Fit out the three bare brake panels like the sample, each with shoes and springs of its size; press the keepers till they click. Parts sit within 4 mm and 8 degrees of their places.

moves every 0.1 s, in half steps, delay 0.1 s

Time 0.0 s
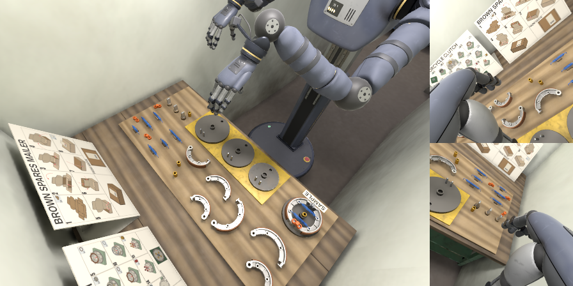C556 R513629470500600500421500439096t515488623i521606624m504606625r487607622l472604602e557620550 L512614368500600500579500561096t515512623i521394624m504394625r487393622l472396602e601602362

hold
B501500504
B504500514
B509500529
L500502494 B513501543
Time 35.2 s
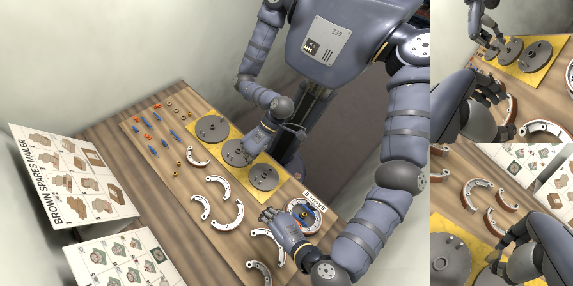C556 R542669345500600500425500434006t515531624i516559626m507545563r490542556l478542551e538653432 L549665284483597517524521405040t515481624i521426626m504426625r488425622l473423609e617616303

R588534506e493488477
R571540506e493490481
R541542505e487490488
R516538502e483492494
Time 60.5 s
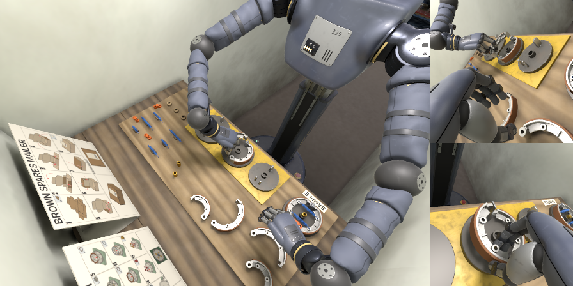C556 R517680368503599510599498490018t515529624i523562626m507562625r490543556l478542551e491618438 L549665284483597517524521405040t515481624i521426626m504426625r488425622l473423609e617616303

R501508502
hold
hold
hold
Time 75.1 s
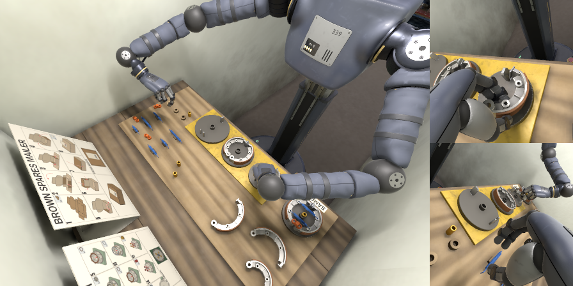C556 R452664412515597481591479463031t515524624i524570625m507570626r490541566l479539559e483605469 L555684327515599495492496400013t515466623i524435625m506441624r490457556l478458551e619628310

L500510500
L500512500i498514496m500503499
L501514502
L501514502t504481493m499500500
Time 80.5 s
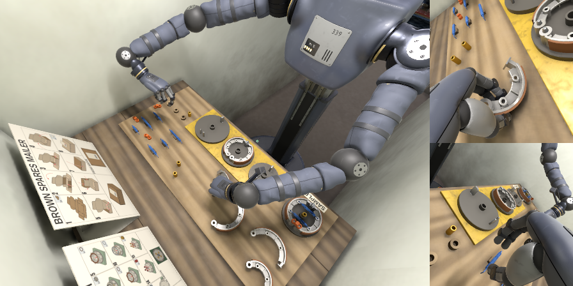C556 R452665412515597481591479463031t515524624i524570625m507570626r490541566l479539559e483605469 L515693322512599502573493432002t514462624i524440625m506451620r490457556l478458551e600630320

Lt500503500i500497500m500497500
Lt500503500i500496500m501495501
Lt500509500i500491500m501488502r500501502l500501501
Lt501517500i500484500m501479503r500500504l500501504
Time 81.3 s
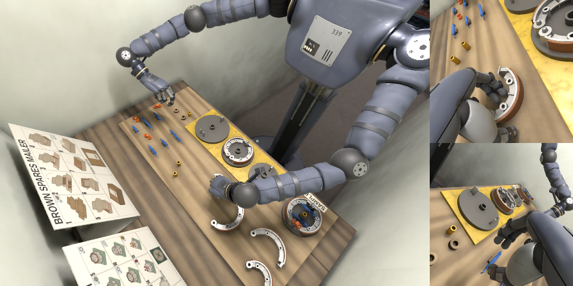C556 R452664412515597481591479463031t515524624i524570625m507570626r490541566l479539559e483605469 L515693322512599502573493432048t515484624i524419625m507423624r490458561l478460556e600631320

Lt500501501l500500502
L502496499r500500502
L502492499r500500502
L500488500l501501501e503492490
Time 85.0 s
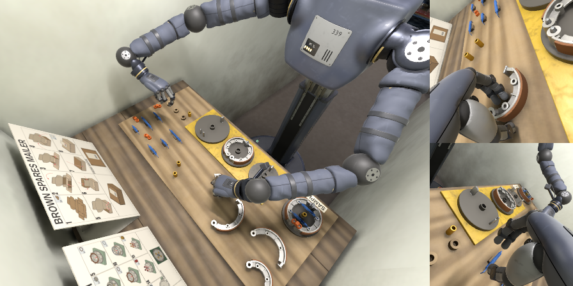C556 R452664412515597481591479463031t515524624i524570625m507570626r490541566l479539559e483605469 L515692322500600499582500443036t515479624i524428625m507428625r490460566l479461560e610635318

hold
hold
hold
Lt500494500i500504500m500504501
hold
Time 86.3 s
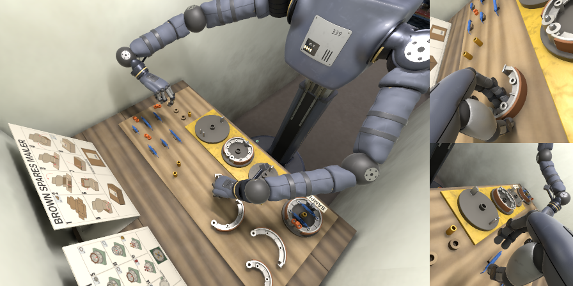C556 R452664412515597481591479463031t515524624i524570625m507570626r490541566l479539559e483605469 L515693322500600499582500443020t515471625i524435626m507436626r490460566l479461560e610635318

L500490500500502500500t502477492i499510497m499511495
L500468500500506500500i499511497m500512495r500500497l501499497
L504444500501516502500r500500497
L513424501502534499500l500500498
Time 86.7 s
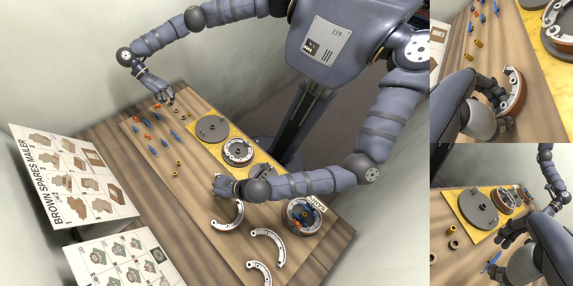C556 R452665412515597481591479463031t515524624i524570625m507570626r490541566l479539559e483605469 L515691322500600499581500441017t515468624i524436625m506437625r490460563l479461557e610634318

L532418505502548499500r500500497l500500498
L552422507500554500500
L575442509500556500500i498510497r500500497l500499498
L591464512502556499500e541480473
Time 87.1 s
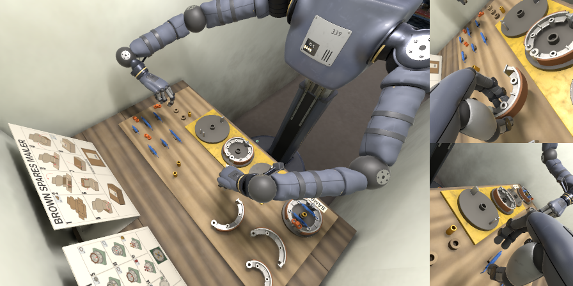C556 R452665412515597481591479463031t515524624i524570625m507570626r490541566l479539559e483605469 L521675323499600499559500419017t515469624i524436625m507437625r490460560l479460554e611628312

L598484513502556499500
L602498513501558497500r499499498l500499498
L596510516501554497500
L582520513501548497500
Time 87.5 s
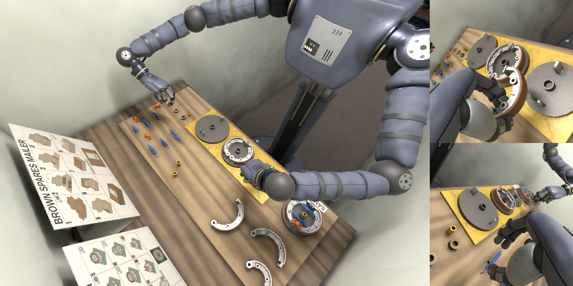C556 R452664412515597481591479463031t515524624i524570625m507570626r490541566l479539559e483605468 L542670325499600500521500402017t515469624i523436625m507437625r490460558l479459552e621625307

L559530509502538499500r500498499
L532538505502524499500
L512532504501512497500
L501514502499506498500
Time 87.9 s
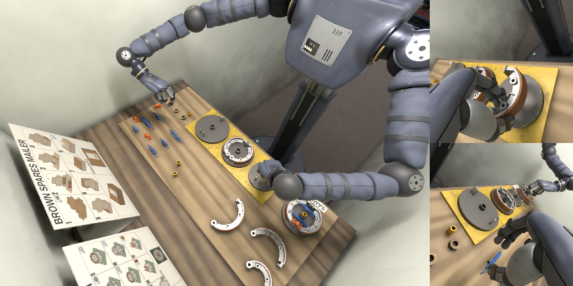C556 R452664412515597481591479463031t515524624i524570625m507570626r490541566l479539559e483605468 L555676327499600501493500400017t515469624i523436625m507437625r490458556l478459551e627626307

hold
L500498500500500500500
hold
L502500499500498496500
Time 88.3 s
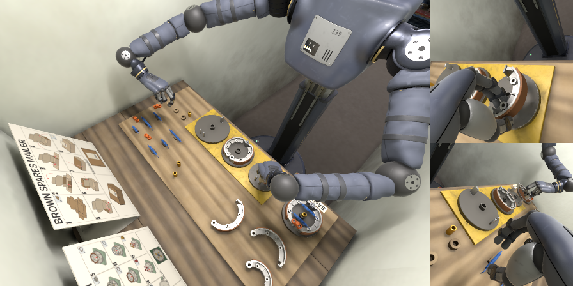C556 R452665412515597481591479463031t515524624i524570625m507570626r490541566l479539559e483605468 L555678327500600500490500400017t515469624i523436625m507437625r490457556l478459551e626627307

L500500500501496491500
L501500502501496491500
L501504502
L500506500
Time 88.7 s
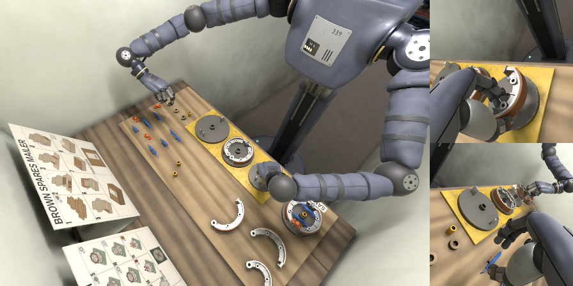C556 R452665412515597481591479463031t515524624i524570625m507570626r490541566l479539559e483605468 L555678327504600501493501400017t515469624i523436625m507437625r490457556l478459551e625627307

L500508500
L500508500
L500508500
L500506500
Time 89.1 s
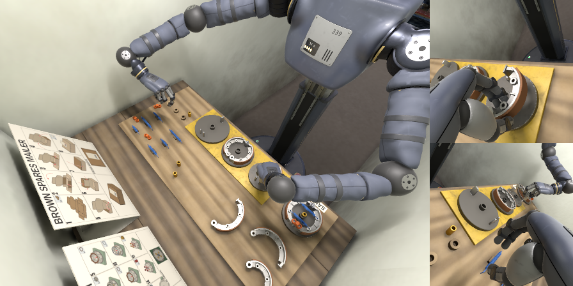C556 R452664412515597481591479463031t515524624i524570625m507570626r490541566l479539559e483605468 L555680327505600501493501400017t515469624i523436625m507437625r490457556l478459551e624627308

hold
hold
hold
L500498500501502497500
L500498500503502497500
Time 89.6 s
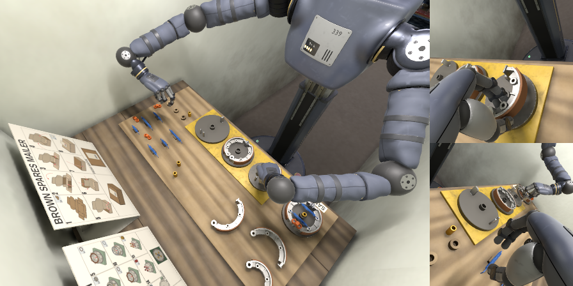C556 R452664412515597481591479463031t515524624i524570625m507570626r490541566l479539559e483605468 L555681327505600501493501400017t515469624i523436625m507437625r490457556l478459551e624627308

L498500501
hold
L500502500
L500504500
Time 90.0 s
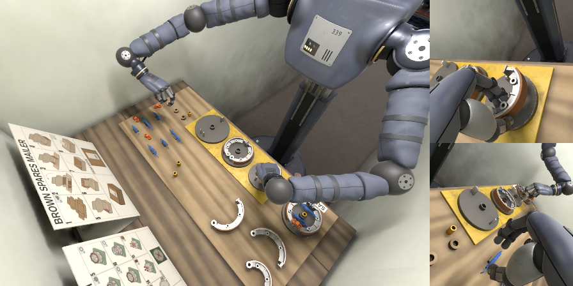C556 R452665412515597481591479463031t515524624i524570625m507570626r490541566l479539559e483605468 L555681327506600502492503400017t515469624i523436625m507437625r490457556l478459551e623628308

L500506500
L500506500
L500504500
hold
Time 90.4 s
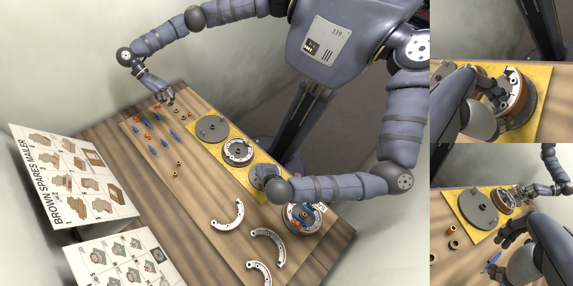C556 R452664412515597481591479463031t515524624i524570625m507570626r490541566l479539559e483605468 L555682327506600502492502400017t515469624i523436625m507437625r490457556l478459551e623628309

L503500501
hold
hold
L500500500
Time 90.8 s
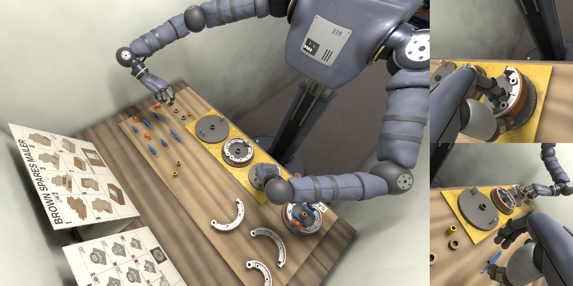C556 R452664412515597481591479463031t515524624i524570625m507570626r490541566l479539559e483605468 L555682327506600502492502400017t515469624i523436625m507437625r490457556l478459551e623628309

L500500500500502500500
L500502500
L500506500
L500508500
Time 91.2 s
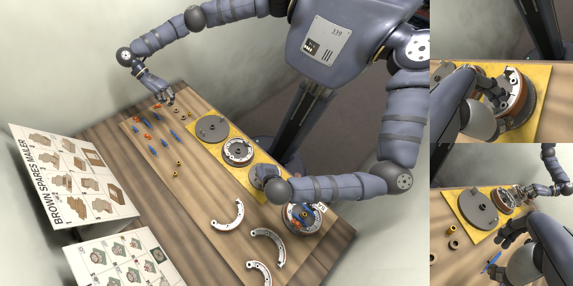C556 R452664412515597481591479463031t515524624i524570625m507570626r490541566l479539559e483605468 L555682327506600502491502400017t515469624i523436625m507437625r490457556l478459551e623628309

L500510500
L501510502
L501510502
L500510500
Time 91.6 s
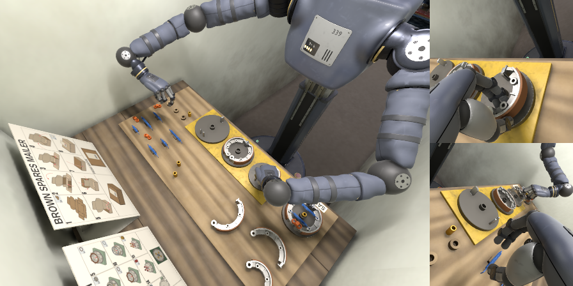C556 R452664412515597481591479463031t515524624i524570625m507570626r490541566l479539559e483605468 L555685327506600502491502400017t515469624i523436625m507437625r490457556l478459551e623629309

L502510499
L502510499
L500510500
L501510502500498500500
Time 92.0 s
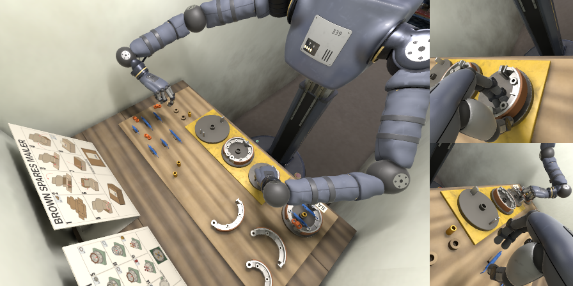C556 R452664412515597481591479463031t515524624i524570625m507570626r490541566l479539559e483605468 L555687327506600502491502400017t515469624i523436625m507437625r490457556l478459551e623629310

L501506502500496500500
L500504500500494500500t503478492i499510497m498511496
L501502502500492500500
L503502501500492500500
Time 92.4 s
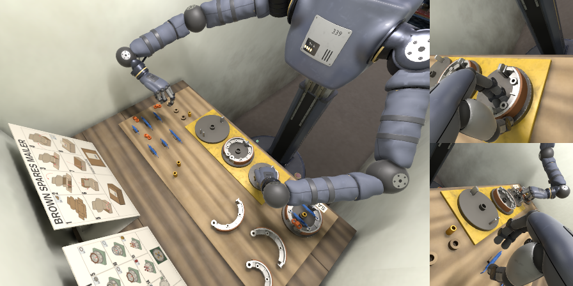C556 R452664412515597481591479463031t515524624i524570625m507570626r490541566l479539559e483605468 L555688327506600502494503400017t515469624i523436625m507437625r490457556l478459551e623630310

hold
hold
Lt502483495i500508498m500508497
Lt501494498i500503499m500503499
Lt500501500i500499500m500499500
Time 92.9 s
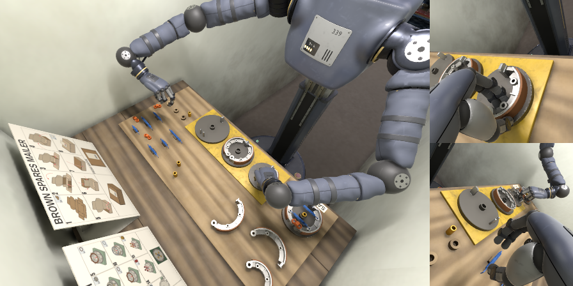C556 R452664412515597481591479463031t515524624i524570625m507570626r490541566l479539559e483605468 L555688328506600503497503400017t515469624i524436625m506437626r490457556l478459551e624630310

Lt500502500i499498500m500498500
Lt500503500i500496500m500496500
Lt500503500i500495500m500495500
Lt500505500m500493500r500500503l500500503
Li500498500m500492500r500501504l500501503
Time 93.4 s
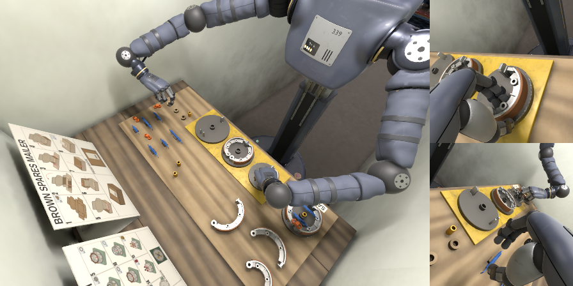C556 R452664412515597481591479463031t515524624i524570625m507570626r490541566l479539559e483605468 L555688327506600503497503400024t515473624i523432625m506436625r490457556l478459551e624630310

Lm501492501r500502507l501502506
Lm501492501r500501504
Lr500499504l500500503
Lm501494502r500500502l500500502
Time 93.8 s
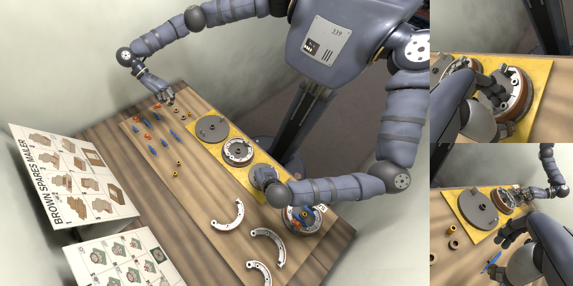C556 R452664412515597481591479463031t515524624i524570625m507570626r490541566l479539559e483605468 L555688327506600503498503400030t514476624i523430625m506432624r490459562l479460556e624630310

L501500504m501494502r500500502l500500502
L501492504m501494502
L501482504r500501501
L501472502r500501501
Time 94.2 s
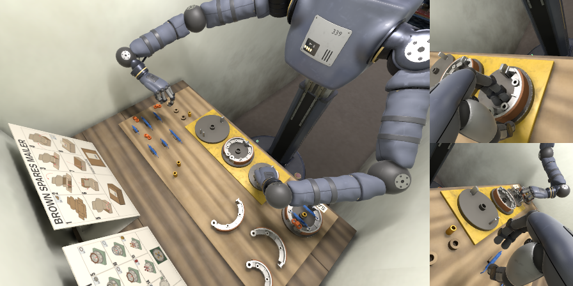C556 R452665412515597481591479463031t515524624i524570625m507570626r490541566l479539559e483605468 L555687328506600503498503400032t514476624i523430625m507428625r490459565l478460559e624630310

L500466500m500499501
L496464500500492500500m499503500
L490464502500480500500m499504499r500500501
L482472503500468500500m500504499
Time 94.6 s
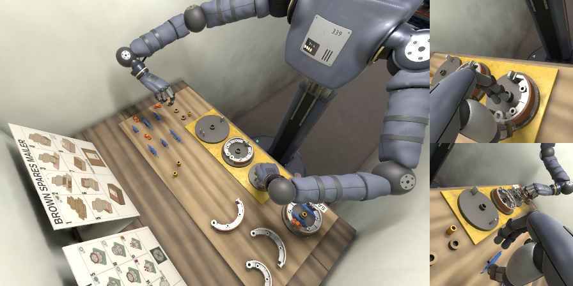C556 R452664412515597481591479463031t515524624i524570625m507570626r490541566l479539559e483605468 L554680328506600503502503400033t514477624i523430625m506427626r490460565l479460559e625628309

L474480504498460501500e516496496
L468488502498454501500m500501500
L464490497501450502500
L464494497501448502500
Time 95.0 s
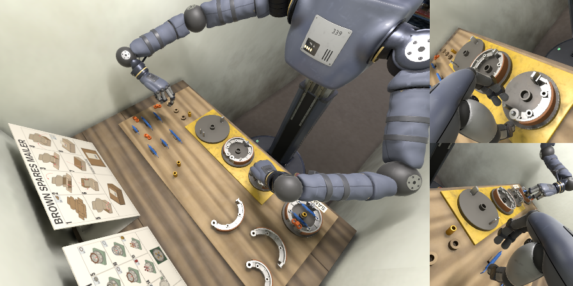C556 R452664412515597481591479463031t515524624i524570625m507570626r490541566l479539559e483605468 L548676328505600503532502405032t514477624i523430625m506430625r490460566l479460559e628628308

L464496497499448503500
L465498494498450501500
L467500492498450501500
L468498491499448503500
